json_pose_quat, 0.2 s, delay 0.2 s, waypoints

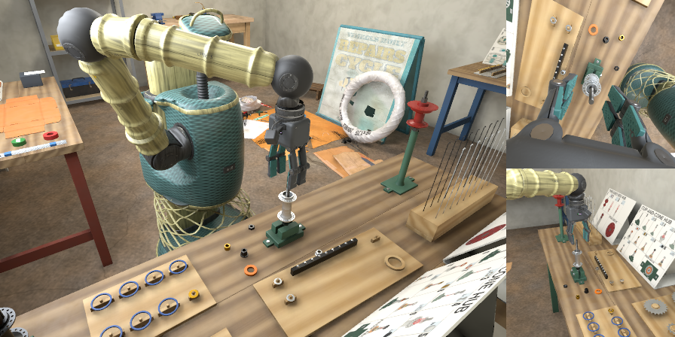R 661 -179 215, 2 0 -100, -100 8 -2, 56. Base. Camera 1081 -671 622, -63 57 -52, 67 74 0
{"arm": {"position": [0.661, -0.179, 0.215], "rotation": [0.007, -0.679, 0.734, -0.006], "gripper": 0.056}, "base": [0.000, 0.000, 0.000]}

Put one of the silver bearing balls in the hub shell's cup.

{"arm": {"position": [0.704, -0.231, 0.157], "rotation": [0.005, -0.710, 0.704, -0.006], "gripper": 0.011}}
